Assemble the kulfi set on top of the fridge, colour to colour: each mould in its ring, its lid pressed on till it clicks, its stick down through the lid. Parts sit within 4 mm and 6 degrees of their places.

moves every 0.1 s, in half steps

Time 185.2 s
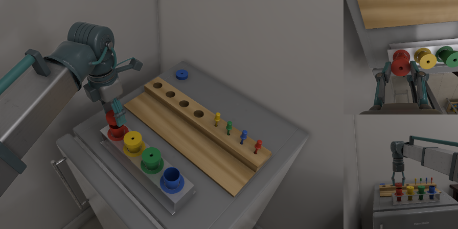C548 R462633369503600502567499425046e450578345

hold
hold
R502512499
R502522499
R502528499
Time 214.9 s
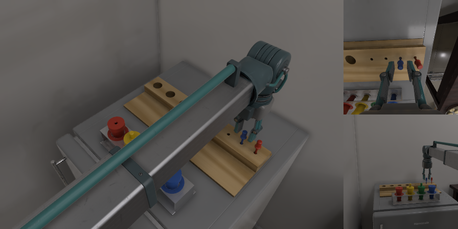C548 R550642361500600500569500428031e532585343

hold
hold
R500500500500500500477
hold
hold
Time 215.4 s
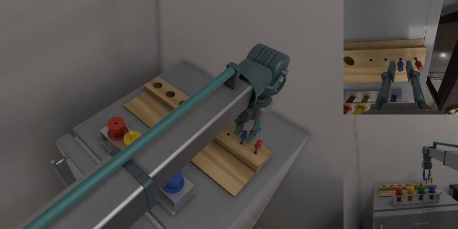C548 R550643361500600500569500428021e532587343

hold
hold
hold
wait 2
R500474500
R497444499
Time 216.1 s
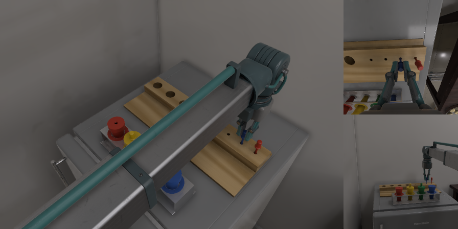C548 R550641361500600500569500428012e532586343

R491408494
R480388487
R456388471
R432398455
R409420441
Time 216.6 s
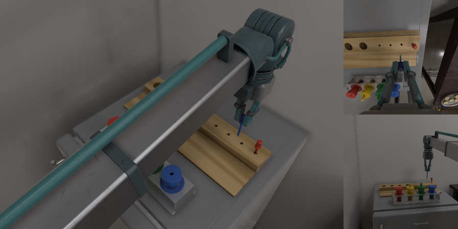C548 R543620356500600500569500428012e527568340

R395440431
R386458427
R382472425
R381480423
R382488421
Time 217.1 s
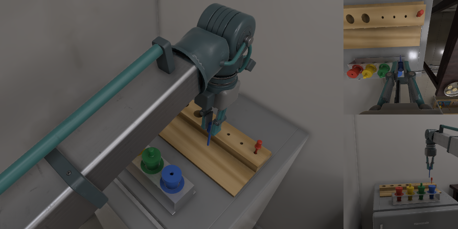C548 R520612341501600500569500428012e505561325

R383496422
R388506426
R410524443
R439538458
R470534479
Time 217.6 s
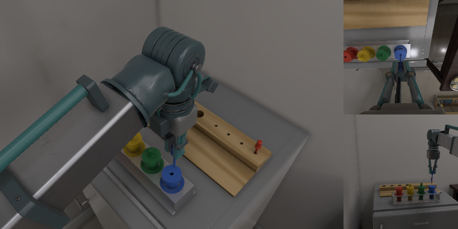C548 R501616329501600500569500428012e485563311

R487520491
hold
hold
hold
R500514500
R500530500
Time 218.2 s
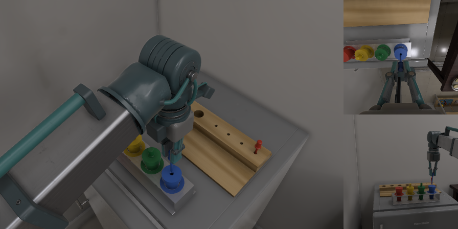C548 R500618329500600500569500428012e484566310

R500548500
R500560500
R500566500
R500566500
R500556500
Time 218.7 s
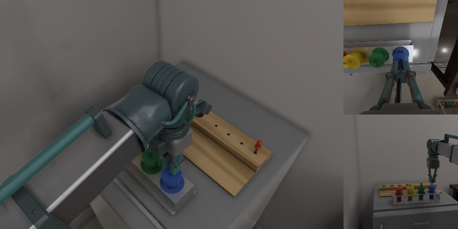C548 R500630329500600500569500428012e483575310

R500542500
R500526500
hold
hold
hold
R500502500500500500514
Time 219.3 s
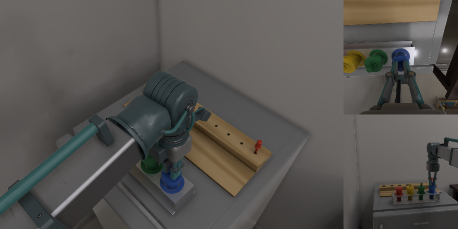C548 R500634329500600500569500428012e483580310

hold
hold
hold
hold
hold
R500484500
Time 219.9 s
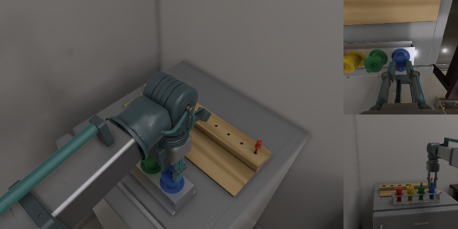C548 R500635329500600500569500428026e483580310

R501456502
R524440511
R562440527
R602460542500500500505
R628482554
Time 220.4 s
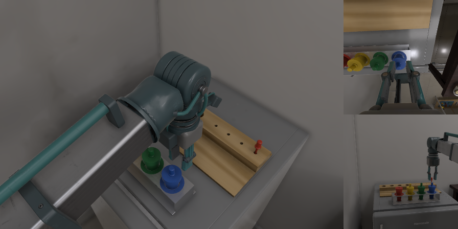C548 R507625332500600500569500428027e490572314

R637496556
R638504558
R638506558
R639508560
R638514558
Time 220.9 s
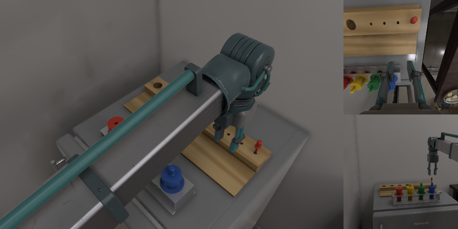C548 R535625343500600500569500428031e517572326

R635522557
R616534550
R587546538
R554546523
R525532510
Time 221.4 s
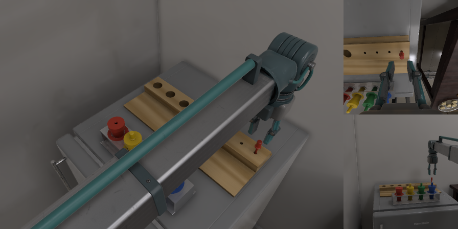C548 R557632352500600500569500428031e538577336

hold
hold
hold
hold
R500522500
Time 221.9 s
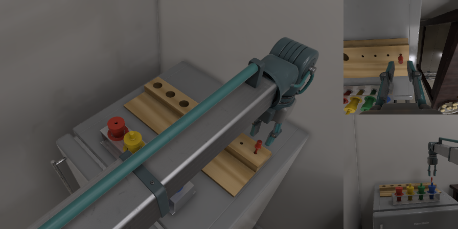C548 R558634353500600500569500428031e539579336

R500542500
R500554500
R501546502
R500530500
hold
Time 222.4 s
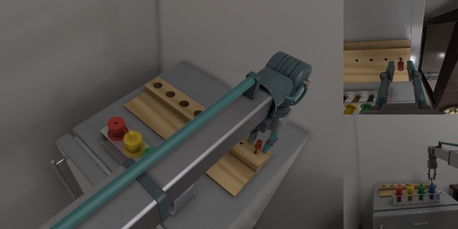C548 R558642353500600500569500428031e539586336

hold
R500500500501500502477
hold
hold
hold
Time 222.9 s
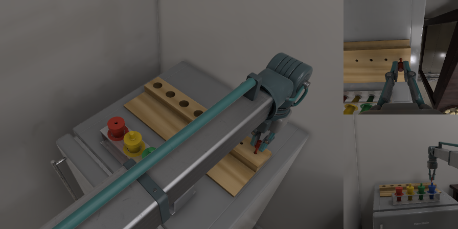C548 R558643353500600500569500428013e539587336

hold
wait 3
R500474500
R498444501
R489408502
R472390504
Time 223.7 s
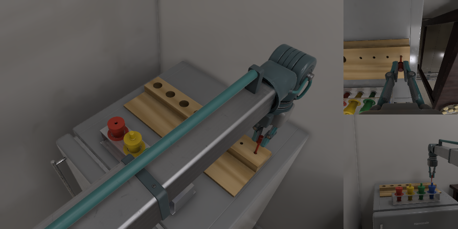C548 R558638353500600500569500428012e539580336

R443392507
R413406512
R387430516
R372452518
R363470522
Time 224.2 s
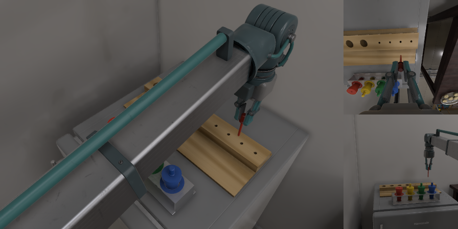C548 R541618355500600500569500428012e523565338

R360484521
R360492521
R360496521
R360496521
R358496523
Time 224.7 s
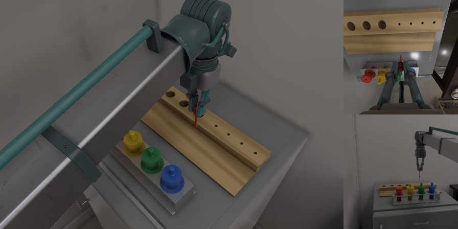C548 R513616360500600500569500428012e497563341

R358496523
R358498523
R360498521
R360498521
R360500521
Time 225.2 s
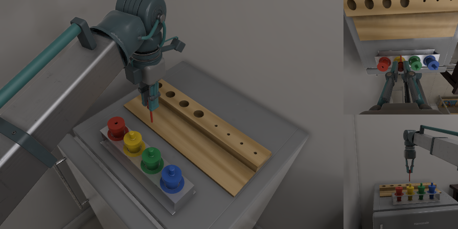C548 R484615365500600500569500428012e472563344

R366502520
R387512516
R414518514
R449518508
hold
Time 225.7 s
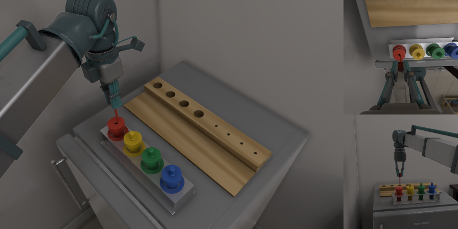C548 R463617368500600500569500428012e453565346

hold
hold
hold
R500514500
R500528500
R500548500
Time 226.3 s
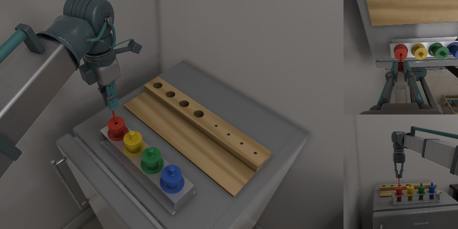C548 R462619368500600500569500428012e452567346

R500558500
R500566500
R500566500
R500556500
R500542500
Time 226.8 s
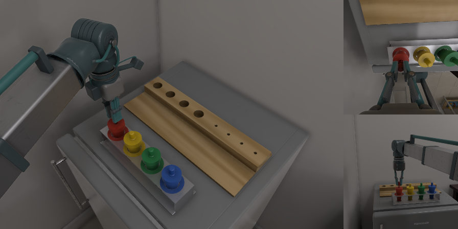C548 R462630369500600500569500428012e452577346

R500524500
hold
hold
hold
R500502500500500500514
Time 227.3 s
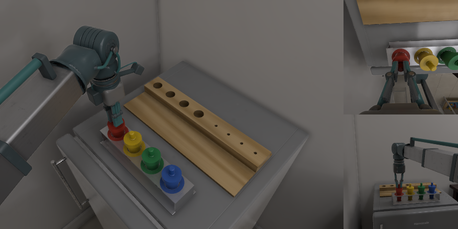C548 R462634369500600500569500428012e452580346

hold
hold
hold
R500496500
R500476500
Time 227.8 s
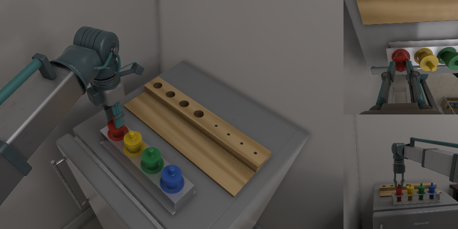C548 R462634369500600500569500428026e452580346

R501452497
R500420496
R495400489500500500540
R487398468500500500540
R476408447500500500540
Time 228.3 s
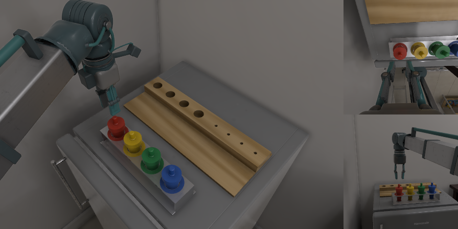C548 R461618366500600501569501428030e451567344

R472430437500500500540
R474450443498500501540
R484472463498500501540
R491486482498500501536
hold
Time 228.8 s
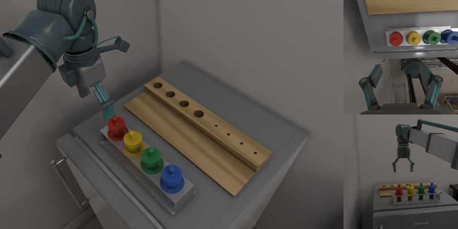C548 R457610357499600500569500428094e447559335

hold
hold
hold
hold
hold
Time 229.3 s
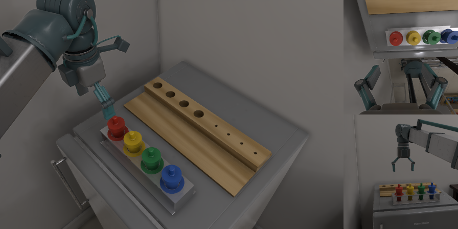C548 R457610357499600500569500428096e447559335

hold
hold
hold
hold
hold
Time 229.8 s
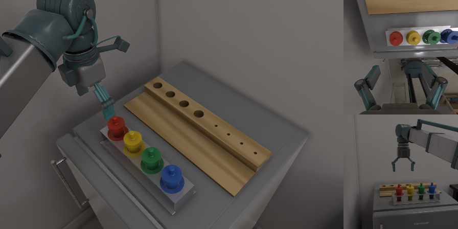C548 R457610357499600500569500428096e447559335

done
